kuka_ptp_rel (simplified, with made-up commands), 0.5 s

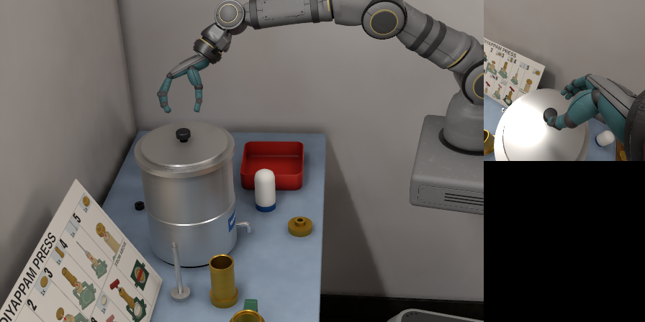R joints -17 49 -7 49 41 48 -9, 653 253 1087, -12 49 -86, 97 25 0, 49, tips 12 9 105, 18 71 106, 4 71 105. Torso joints 583. Base. Camera 90 1483 1780, 28 -80 -53, -95 -31 -5

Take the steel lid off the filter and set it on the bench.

PTP_REL {A1 -0.27, A2 0.67, A3 1.09, A4 2.77, A5 0.71, A6 -3.32, A7 -1.90}
GRIP(40.6)
SET_thumb({thumb_x -0.1, thumb_y 4.4, thumb_z 0.0})
SET_index({index_x 0.0, index_y -5.3, index_z 0.0})
SET_middle({middle_x 0.0, middle_y -4.6, middle_z 0.0})
